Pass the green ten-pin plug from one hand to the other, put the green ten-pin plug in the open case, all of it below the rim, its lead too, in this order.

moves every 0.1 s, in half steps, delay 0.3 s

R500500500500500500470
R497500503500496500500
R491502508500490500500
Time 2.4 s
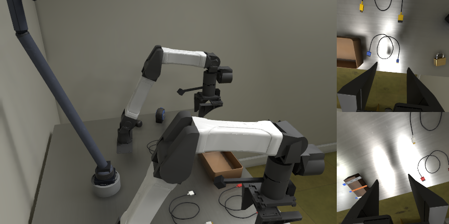C528 R551642367501600501489499599075 L533642514501600499487501599075

R478502516500478500500
R463502528498464499500
R450502538499448497500
R438502547499434497500
R435504550499424496500
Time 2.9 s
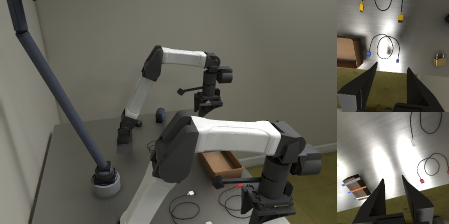C528 R549642368499600501485499599045 L533642514501600499487501599075

R434506554499418496500
R436508555499416496500
R438508555499416496500
R440508554501416496500
R441508550501416496500
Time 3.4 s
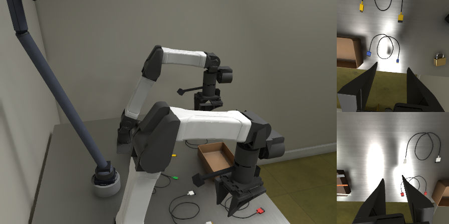C528 R535643378499600500448499585045 L533642514501600499487501599075

R440508548501416496500
R440508548501416496500
R440508548501416496500
R442510548501416496500
R445508547501416498500
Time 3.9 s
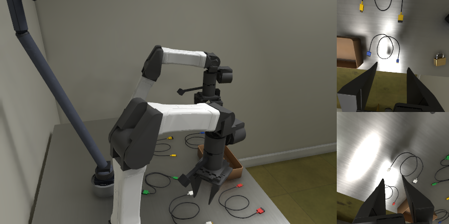C528 R522645389499600500413499550045 L533642514501600499487501599075

R446508548501416498500
R446506548501418498500
R444504549501418498500
R442502548501418496500
R444502549501416498500
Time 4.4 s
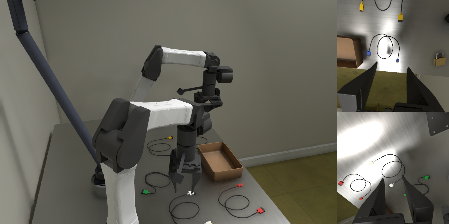C528 R509646398499600500400499501045 L533642514501600499487501599075

R444504549501416498500
R445506551501416498500
R445510551501416498500
R445518551501418498500
R450530551501418498500
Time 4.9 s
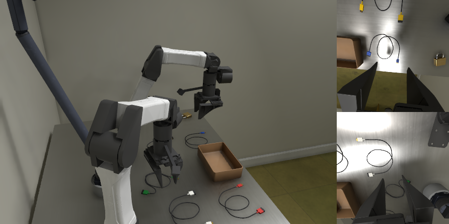C528 R497647408499600500412499453045 L533642514501600499487501599075

R455544548501420498500
R462556544503424499500
R470564541504430499500
R477560537507440498500
R485548533507454498500
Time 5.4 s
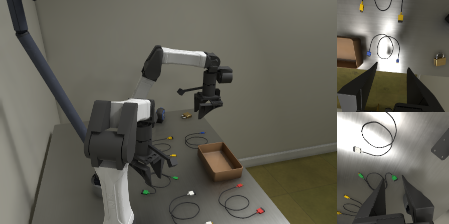C528 R486651415499600498443498418045 L533642514501600499487501599075

R493532529507468498500
R498518525507480498500
hold
hold
R502504507
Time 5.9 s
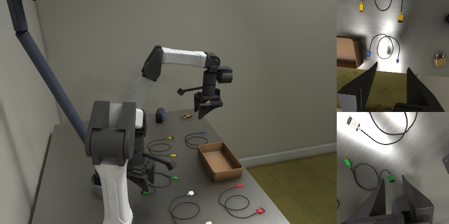C528 R481661419499600498470498405045 L533642514501600499487501599075

R498506506501496498500
R494510506501494498500
R489518509
R483526513501494496500
R478532516503494497500
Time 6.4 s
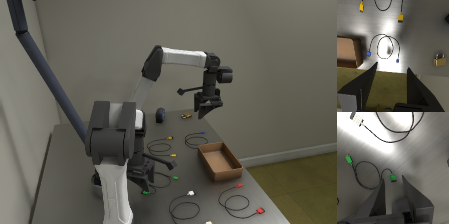C528 R481662421499600500473500404045 L533642514501600499487501599075

R475536519504494495500
R479534518
R484530518
R491524514
R496516511
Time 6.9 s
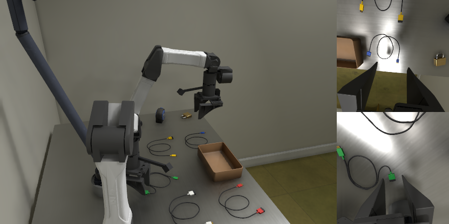C528 R477667422500600499478499402045 L533642514501600499487501599075

hold
hold
R502504507503502499460
R502504507503502499460
R500504500500502500470
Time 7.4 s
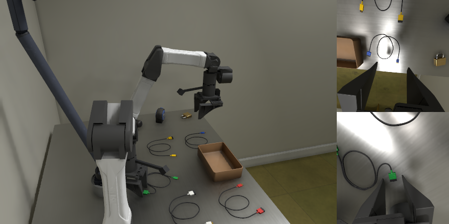C528 R475670423501600500479500402045 L533642514501600499487501599075

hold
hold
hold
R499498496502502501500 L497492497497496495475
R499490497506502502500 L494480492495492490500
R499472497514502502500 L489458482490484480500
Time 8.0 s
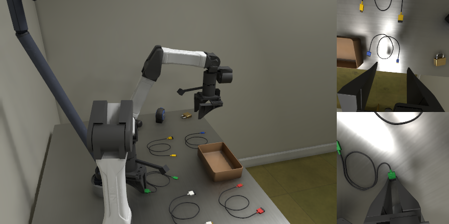C528 R475670425502600502479502402016 L533642514501600499487501599075

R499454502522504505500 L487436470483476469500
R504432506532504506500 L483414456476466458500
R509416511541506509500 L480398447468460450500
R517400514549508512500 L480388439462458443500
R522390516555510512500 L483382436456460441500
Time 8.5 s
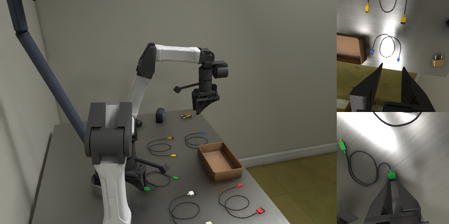C528 R475666424501600509478509403016 L530636512510599496482505598050

R528380518558510510500 L485378432452462440500
R532372519560508511500 L485372430448466439500
R535366522560506509500 L482364427444472440500
R537360529561504507500 L479356424442476441500
R532354530559500505500 L476350420439484442500
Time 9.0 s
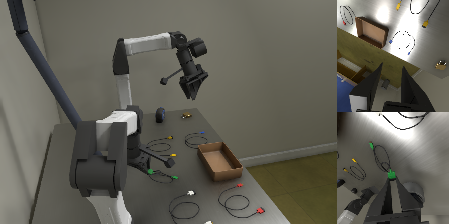C528 R480646426498591541469538413016 L524615503545588484467533588050

R529350528556496502500 L472346417436490443500
R523346526555494499500 L468338418435500449500
R517344525554492497500 L464330417434508451500
R515346524552490494500 L462324418434516457500
R513344523551488492500 L458322417437524462500
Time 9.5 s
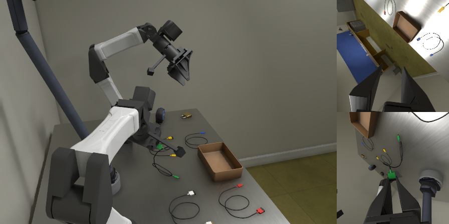C528 R488620429500571570463565434016 L517591491575559469475568569050

R511344523548486488500 L453326417439534467500
R510340520547484484500 L450332416443542475500
R509338518546484481500 L445348412449552483500
R508338515544482481500 L444362408454560491500
R506338513543482478500 L447388405460566501500
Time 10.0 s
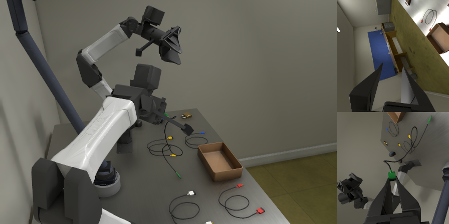C528 R493592432501547588467584456016 L510562478581524447500591542050

R503338511542480476500 L450408402465572512500
R498340512540478473500 L455426399471574518500
R494342513539476471500 L460438398476574522500
R491354510537478470500 L465450407480570521500
R488368504533478471500 L472462417484562522500
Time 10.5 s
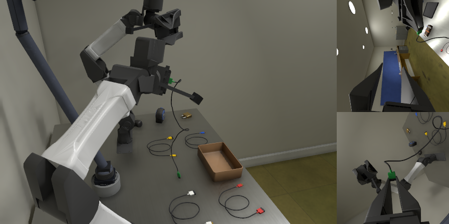C528 R497563434499523597479595478016 L502540461556505418513598515050

R487396502527482475500 L479472436487550519500
R487420502521486480500 L484480453491536514500
R487450502513488485500 L486486472495524509500
hold
R494482500 L493492496
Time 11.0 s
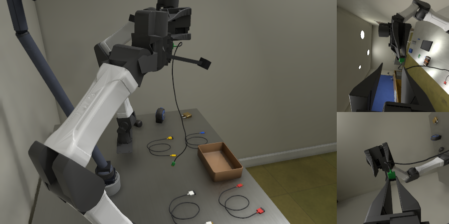C528 R497539435492504600495600496016 L498534445520501402503600502050

hold
hold
hold
hold
hold
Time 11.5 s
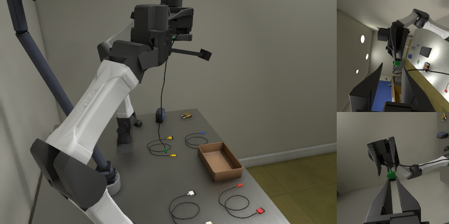C528 R496535435488501599498600499016 L497532442513500401500600500050

hold
hold
hold
hold
hold
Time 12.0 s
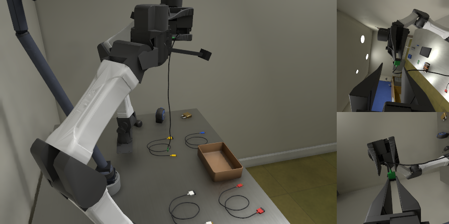C528 R496535435488501599498600499016 L497532442513500401500600500050

hold
hold
hold
hold
hold
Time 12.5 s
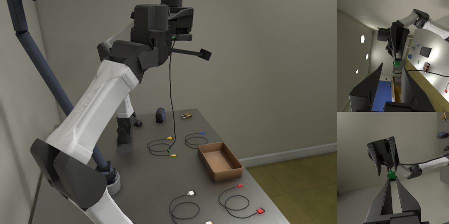C528 R496535435488501599498600499016 L497532442513500401500600500050

hold
hold
hold
hold
hold
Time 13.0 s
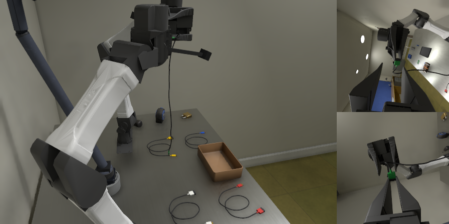C528 R496535435488501599498600499016 L497532442513500401500600500050

hold
hold
hold
hold
hold
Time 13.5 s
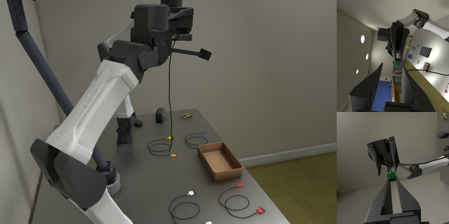C528 R496535435488501599498600499016 L497532442513500401500600500050

hold
hold
hold
hold
hold
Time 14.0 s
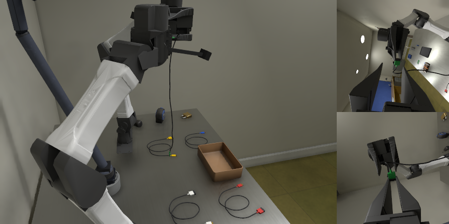C528 R496535435488501599498600499016 L497532442513500401500600500050

hold
hold
L501500498
L504502495499500502500
L510508489499500504500
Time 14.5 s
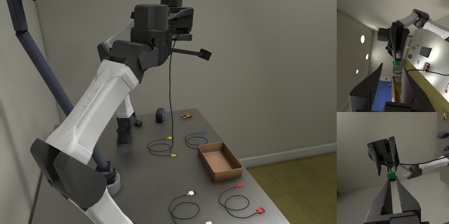C528 R496535435488501599498600499016 L497532442513500401500600500050

L517512480498498506500
L525516475498496508500
L531514470498494508500
L530510468
L526504464497494503500
L521500467
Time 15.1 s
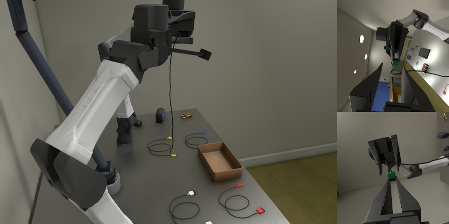C528 R496535435488501599498600499016 L498534440512501401497600501050

L518496472
L513494479
L509494484
hold
hold
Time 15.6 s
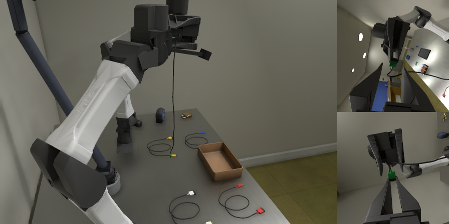C528 R496535435488501599498600499016 L501536434513501401494600500050

hold
hold
hold
hold
hold
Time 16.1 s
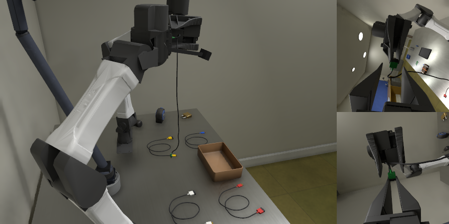C528 R496535435488501599499600499016 L502536432514501401494600500050

hold
hold
hold
hold
hold
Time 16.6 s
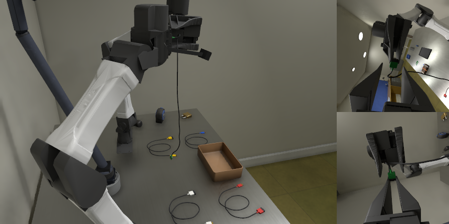C528 R496535435488501599499600499016 L502536432514500401494600500050

hold
hold
hold
hold
hold
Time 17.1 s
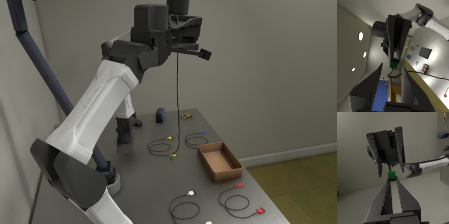C528 R496535435488501599499600499016 L502536432514500401494600500050

hold
hold
hold
hold
hold
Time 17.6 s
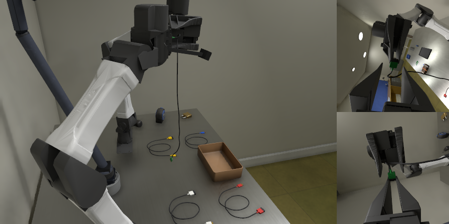C528 R496535435488501599499600499016 L502536432514500401494600500050

hold
L504496499498498499460
L504496499498498499460
L504496499498498499460
L503496499498500499478
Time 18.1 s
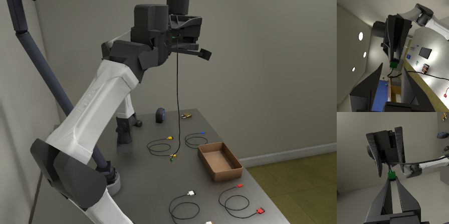C528 R496535435488501599499600499016 L502536432514500401494600500050

hold
hold
hold
hold
hold
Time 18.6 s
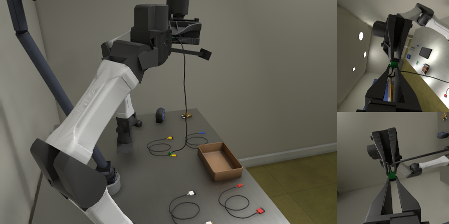C528 R496535435488501599499600499016 L502536432514500401494600499016

hold
hold
hold
hold
hold
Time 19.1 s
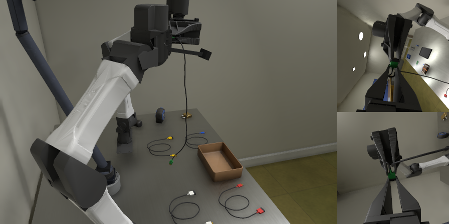C528 R496535435488501599499600499016 L502536432514500401494600499016

hold
hold
hold
hold
hold
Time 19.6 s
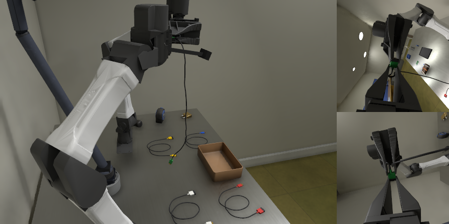C528 R496535435488501599499600499016 L502536432514500401494600499016

hold
hold
hold
hold
hold
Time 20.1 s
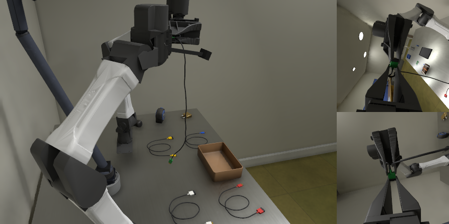C528 R496535435488501599499600499016 L502536432514500401494600499016

hold
hold
hold
R500494500503500497524
hold
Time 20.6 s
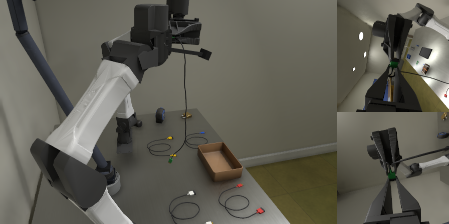C528 R496535435488501599499600499016 L502536432514500401494600499016

hold
hold
hold
R498494499
hold
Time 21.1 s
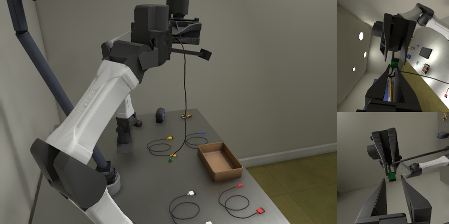C528 R496535435488501599499600499040 L502536432514500401494600499016

hold
R501494492
R504494482
R505494466501502496500 L506498500500496500500
R505496451501506498500 L512496502498494499500
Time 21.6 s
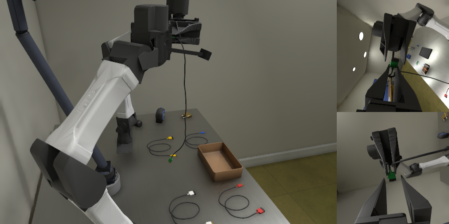C528 R496535435488501599499600499040 L502536432514500401494600499016

R505502441501512498500 L523496506499488497500
R509512434498520499500 L535494509499482497500
R519520428497532503500 L548492514499474497500
R532524422494540504500 L560490516497468495500
R546532416494550506500 L573490520497462495500
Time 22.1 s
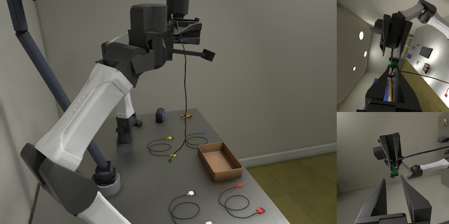C528 R498534427494499600501600501040 L503536433517500401494600499016

R557538411493554508500 L584492521497456495500
R559544410490556511500 L591490524496452492500
R558544407492556512500 L595490525496450492500
R555542409491554514500 L599488526496448492500
R557546411491554516500 L600486529496448492500
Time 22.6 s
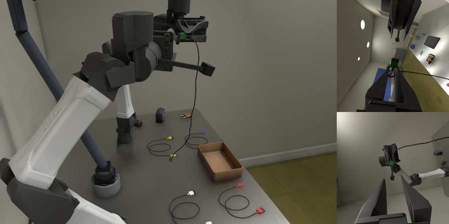C528 R503537412519500598500600500040 L514535436534499406496600498016

R554544412492552516500 L599484531497446491500
R552542412492552518500 L599482532497446491500
R551542409494552519500 L598482534497446491500
R548540413493550521500 L598480536497446491500
R541538419496546520500 L593482537497448491500
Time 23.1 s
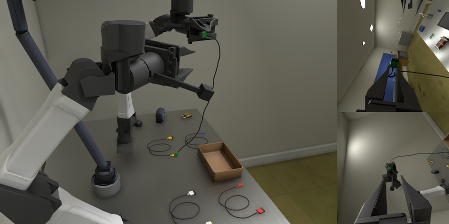C528 R513542395551505586495600497040 L529534439559497419499600496016

R534536429496540520500 L587484535499452491500
R527532444496532518500 L576486531499456491500
R520526458498524514500 L563486525499462491500
R511520474499516510500 L546488519500470494500
R505516485 L535490516500478494500
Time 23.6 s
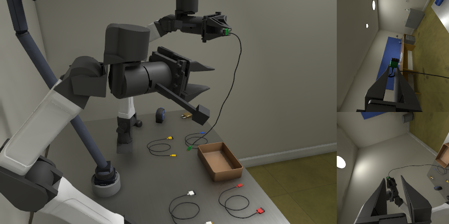C528 R522547380574513567486599497040 L545533444578494438503600495016

L523490514500484494500
hold
hold
hold
hold
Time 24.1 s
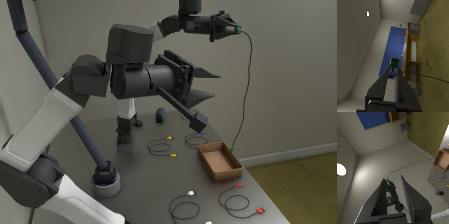C528 R524549376578516560482598497040 L552532447586493450506600496016

hold
hold
hold
hold
hold
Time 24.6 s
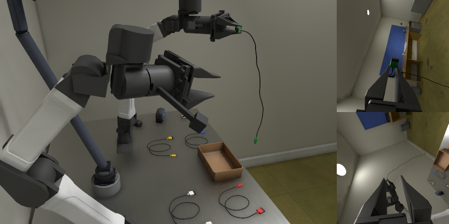C528 R524549376578516560482598497040 L552531447587492452507600496016

hold
hold
hold
hold
hold
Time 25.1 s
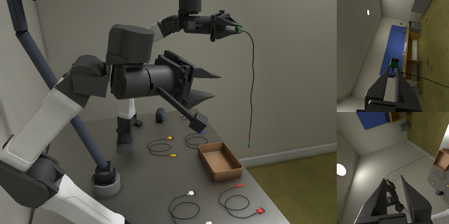C528 R524549376578516560482598497040 L552531447587492452507600496016

hold
hold
hold
hold
hold
